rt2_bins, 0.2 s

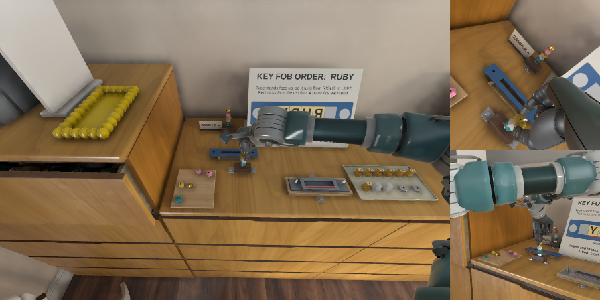R 558 -67 92, 0 0 -100, 97 25 0, 9, tips 15 29 124, 15 63 126, 7 43 70, -10 41 62, -22 40 56. Base. Head 0 46. Camera 135 -4 547, 70 0 -72, 0 -100 0

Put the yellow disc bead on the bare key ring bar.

0 128 128 123 128 128 128 255 128 128 128 128 128 128 128 128 128 128 128 128 128 128 128 128 128 128 128 128
